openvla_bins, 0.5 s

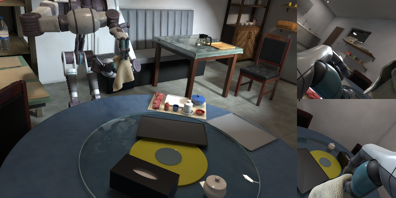R -141 -239 1450, 3 99 17, 40 14 -91, 3, tips 20 50 152, 31 72 154, 6 73 154. L -147 -168 1620, 48 55 -68, -87 42 -28, 36, tips 21 -30 153, 30 -86 154, 6 -87 155. Base. Camera 794, 9 -90 -43

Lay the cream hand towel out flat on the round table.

128 128 128 127 138 133 0 128 128 128 128 128 128 128 128 128 123 130 118 100 98 140 77 128 128 128 128 128 128 128 128 128 128 128 128
